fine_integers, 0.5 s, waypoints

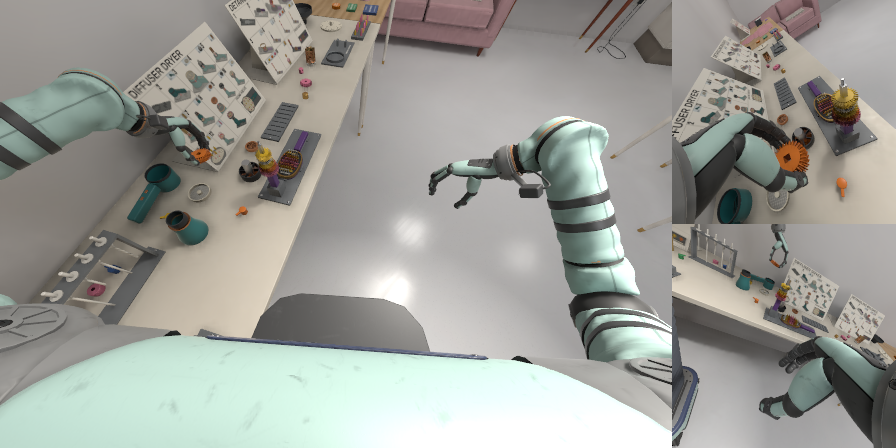R 402 -224 202, -22 16 -96, 57 82 1, 48, tips 13 9 104, 18 69 105, 3 70 105. L 477 365 225, -15 -22 -96, -99 -2 15, 42, tips 13 -11 105, 18 -65 105, 4 -66 105. Base. Camera 95 5 629, 46 3 -89, 7 -100 0
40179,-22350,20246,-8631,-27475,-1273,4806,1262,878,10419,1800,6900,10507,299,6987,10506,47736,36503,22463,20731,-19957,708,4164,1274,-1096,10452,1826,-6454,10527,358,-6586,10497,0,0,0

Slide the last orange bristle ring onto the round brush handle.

40190,-22412,20227,-8631,-27473,-1281,4823,1274,890,10421,1798,6918,10508,302,6992,10502,52628,23528,24861,19880,-22144,2043,2712,1387,-3133,10050,1757,-5159,10300,383,-5680,10338,-6,7,-1
